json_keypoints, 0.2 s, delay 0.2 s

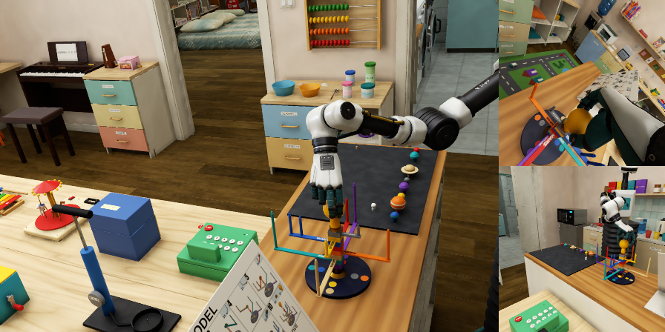R 645 -201 230, 0 0 -100, 51 86 1, 47, tips 15 13 124, 24 75 125, 6 76 126, -10 40 66, -21 39 59. Base. Camera 1170 645 894, -31 -83 -46, -90 41 -13
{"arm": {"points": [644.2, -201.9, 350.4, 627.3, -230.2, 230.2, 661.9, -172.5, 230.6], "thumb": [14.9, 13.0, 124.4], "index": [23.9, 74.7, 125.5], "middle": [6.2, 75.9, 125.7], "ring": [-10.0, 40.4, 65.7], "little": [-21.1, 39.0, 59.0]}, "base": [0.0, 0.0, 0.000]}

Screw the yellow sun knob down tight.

{"arm": {"points": [644.5, -201.3, 350.2, 621.4, -210.8, 230.1, 668.1, -192.5, 230.2], "thumb": [17.7, 43.6, 118.1], "index": [21.8, 58.7, 122.2], "middle": [5.3, 59.1, 120.4], "ring": [-9.9, 40.3, 60.5], "little": [-20.2, 40.0, 54.8]}, "base": [0.0, -0.1, 0.000]}
